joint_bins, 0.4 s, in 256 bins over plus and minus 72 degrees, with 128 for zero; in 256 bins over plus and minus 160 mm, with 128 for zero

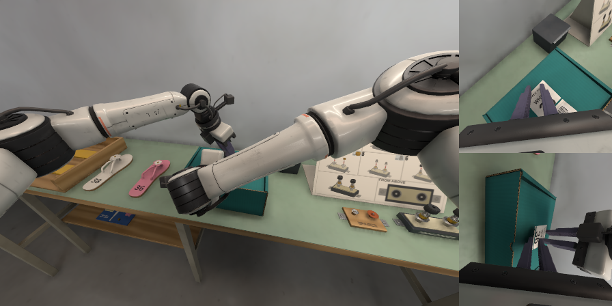R joints 113 -6 -114 100 -125 86 32, 540 48 141, 84 -12 -53, 53 -8 85, 14. L joints 97 21 -90 72 -88 66 7, 633 32 136, 34 -33 -88, -70 -71 -1, 24. Torso joints 241. Base. Head 4 34. Camera 157 6 469, 82 5 -57, 6 -100 0

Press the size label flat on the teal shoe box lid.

129 127 130 131 129 131 130 28 128 128 128 128 128 128 128 47 128 128 128 128 128 128
